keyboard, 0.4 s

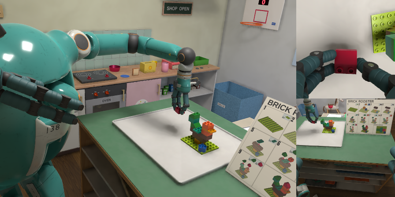R -152 178 424, 69 46 56, 64 -2 -77, 126, tips 0 -75 146, 12 74 147, -12 74 147. L 166 477 1076, -1 100 3, 34 3 -94, 25, tips 0 22 144, 12 -21 146, -12 -20 146. Base. Camera 591, 2 38 93, 100 -6 0

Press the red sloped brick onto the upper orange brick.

L> d22 r41 s30 e26 l1 x15
